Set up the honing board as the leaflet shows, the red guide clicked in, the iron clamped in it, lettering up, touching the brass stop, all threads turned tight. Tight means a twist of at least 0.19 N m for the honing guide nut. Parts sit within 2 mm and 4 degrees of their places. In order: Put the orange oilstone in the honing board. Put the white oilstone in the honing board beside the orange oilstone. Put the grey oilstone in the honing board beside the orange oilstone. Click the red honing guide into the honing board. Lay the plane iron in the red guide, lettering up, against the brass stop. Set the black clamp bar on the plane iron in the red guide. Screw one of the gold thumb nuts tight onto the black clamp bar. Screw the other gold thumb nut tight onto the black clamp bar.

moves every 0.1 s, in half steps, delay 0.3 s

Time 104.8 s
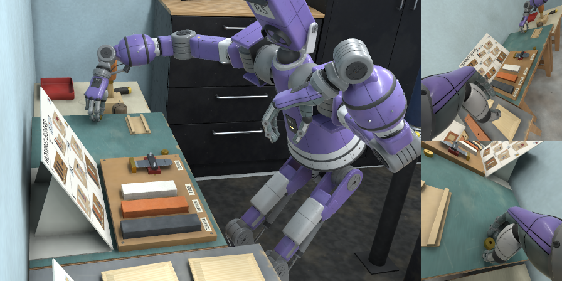C527 R421702684500600500477500403034t515522625i524571625m507572625r490540566e494640722 L558620507500600500595500470030t515476624i521431626m504431625r488430622e625626516

Rt500506500i500495500m500494500
Rt500506500i500495500m500494500
Rt500502500i500494500m500499500
Rt501507498i499498499m499498498
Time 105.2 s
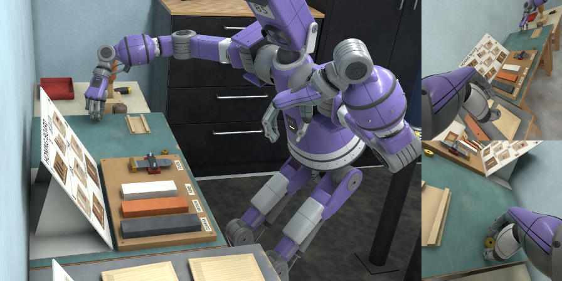C527 R421702684500600500477500403022t515527625i524564626m507564626r490540566e494640722 L558620507500600500595500470030t515476624i521431626m504431625r488430622e625626516

Rt501511497i499497499m499496498r500500498
Rt501516496i499496498m500494498r500500497
R500498500t501514496i499494498r500500497
R501480498t501514496i499493498m500494498r500500497
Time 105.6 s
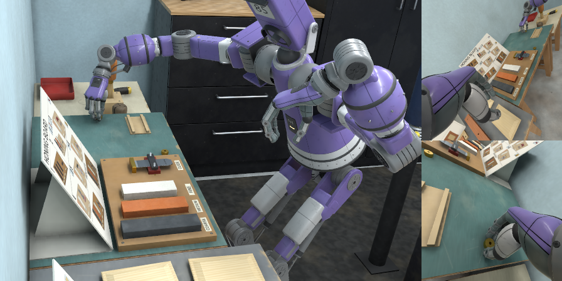C527 R421702684500600500477500403020t515527625i524562626m506563626r490540566e494640722 L558620507500600500595500470030t515476624i521431626m504431625r488430622e625626516

R503458495500496500500r500500497
R512434482500482500500m499493497r500500497
R523422467500468500500
R529426457500462500500r500501497
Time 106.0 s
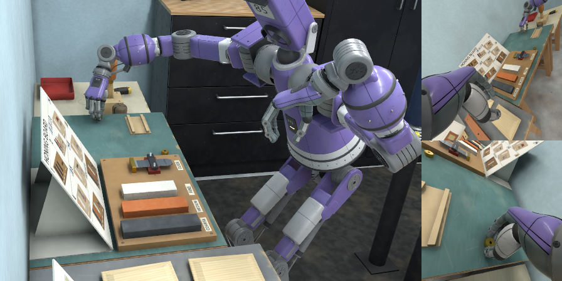C527 R421701684500600500477500403017t515530625i524562626m507562626r490540562e494639722 L558620507500600500595500470030t515476624i521431626m504431625r488430622e625626516

R534434451500460500500
R538454444501460498500e487486484
R544468433499460497500r500501498
R551484426498460499500
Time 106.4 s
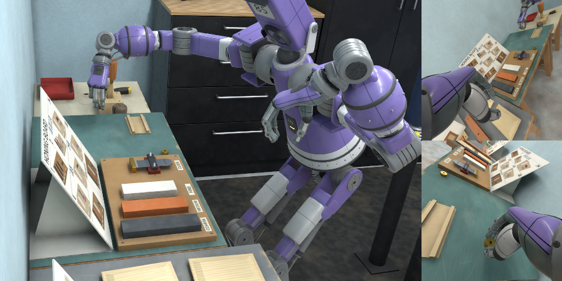C527 R426685677499600500498500400017t514530625i524562626m506562625r490541558e493635721 L558620507500600500595500470030t515476624i521431626m504431625r488430622e625626516

R554496425500460500500
R553500422500460500500
R555500419499460497500
R555500419499460497500e481502468
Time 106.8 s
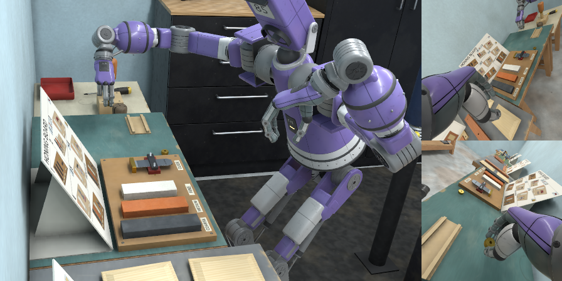C527 R435679664500600500526500403017t514530625i524562626m506562625r490542556e490635718 L558620507500600500595500470030t515476624i521431626m504431625r488430622e625626516

R554500421500460500500
R554498421500460500500
R555500419500460500500
R553502422498462499500
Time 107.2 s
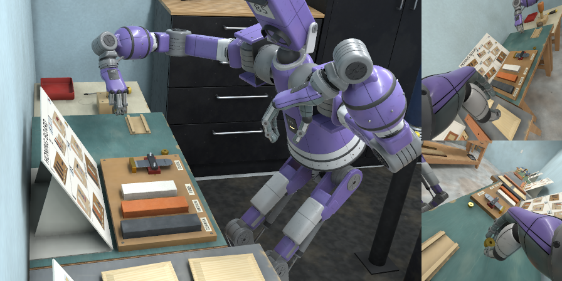C527 R446679648500600500552500415017t514530625i524562626m506562625r490542556e486636711 L558620507500600500595500470030t515476624i521431626m504431625r488430622e624627516

R554500421498460499500
R556500422500460500500e478504434
R554500421500462500500e480500430
R555500419500460500500
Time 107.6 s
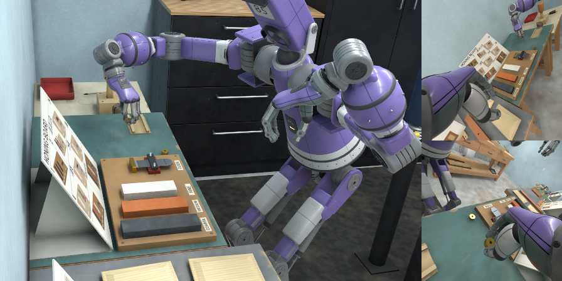C527 R456679634500600500571500430017t514530625i524562626m506562625r490542556e483637703 L558620507500600500595500470030t515476624i521431626m504431625r488430622e624627516

R553502422498460499500
R546516432498462499500
R538532444500466500500
R525538466500476500500
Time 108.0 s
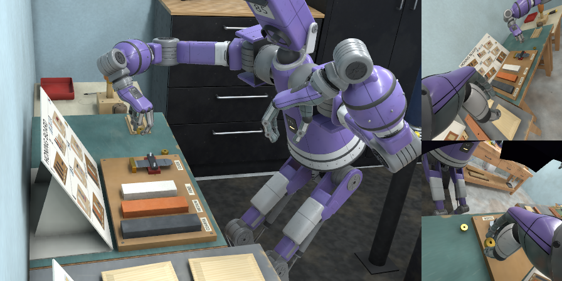C527 R469679615500600500590500456017t514530625i524562626m506562625r490542556e478639685 L558620507500600500595500470030t515476624i521431626m504431625r488430622e624626516

R511534484500488500500
R502522497
Rt502512497i498492498r500501500
hold
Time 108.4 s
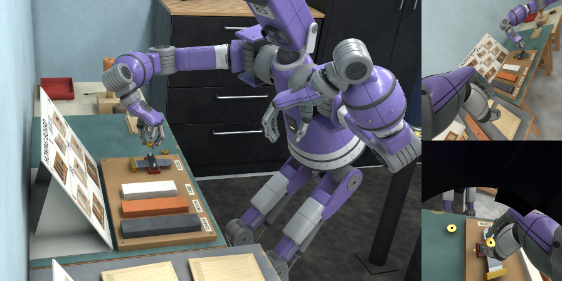C527 R476685605500600500597500476017t514530625i524562626m506562625r490542556e478642674 L558620506500600500595500470030t515476624i521431626m504431625r488430622e624626516

hold
hold
R500502500501500498500
R500506500
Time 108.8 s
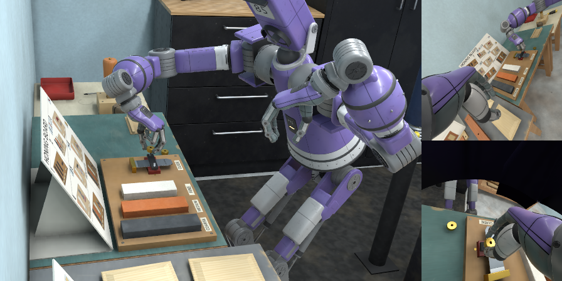C527 R476687605500600500597500477017t514530625i524562626m506562625r490543556e478643674 L558620507500600500595500470030t515476624i521431626m504431625r488430622e624626516

R502510501
R502512501e498496499
R500512500e500498500
R500510500
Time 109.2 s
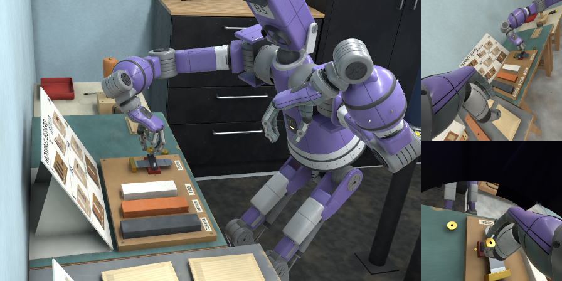C527 R476688605501600500597499477017t514530625i523562626m506562625r490543556e478643674 L558620507500600500595500470030t515476624i521431626m504431625r488430622e624626516

R500508500
Ri499493497m501495498
hold
hold
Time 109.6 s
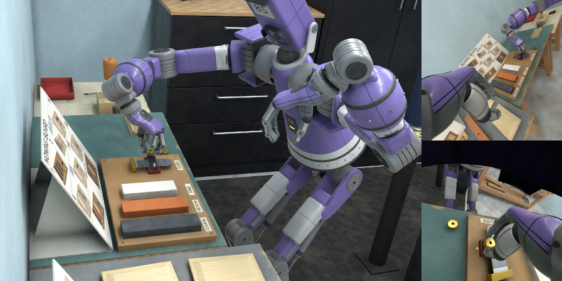C527 R476690605501600500597499477017t515529625i523562626m506562625r490543556e478643674 L558620507500600500595500470030t515476624i521431626m504431625r488430622e625626516

R500502500500516500500t501512497m500496499
R502502501499536502500t501511497i499494498
R501502503499566502500
R499502502500590500500t502510498e510500584
R500502500500598500500i499495499
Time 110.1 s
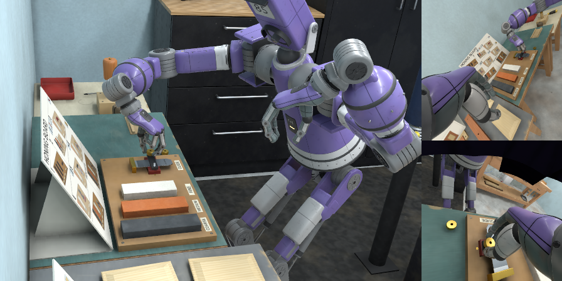C527 R476690605500600500594500466017t514529625i524562625m507562625r490543556e478644678 L558620507500600500595500470030t515476624i521431626m504431625r488430622e625626516

R500502500500598500500
R499502502500592500500
R499502502498588499500r500500501e515482556
R500502500498584499500
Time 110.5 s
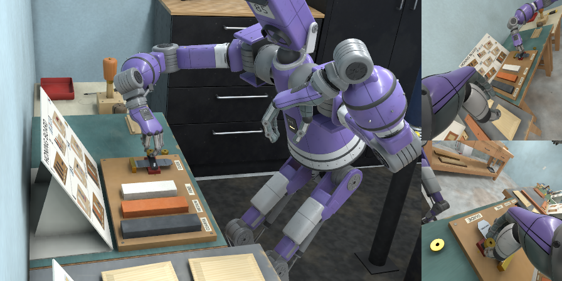C527 R476690605499600501555501417018t513529625i524561625m507562626r490543556e480643694 L558620507500600500595500470030t515476624i521431626m504431625r488430622e625626516

R500502500498580499500t503509498
R502502501500578500500
R502502501500578500500t504509498i499496499
R502502501500576500500r500499500
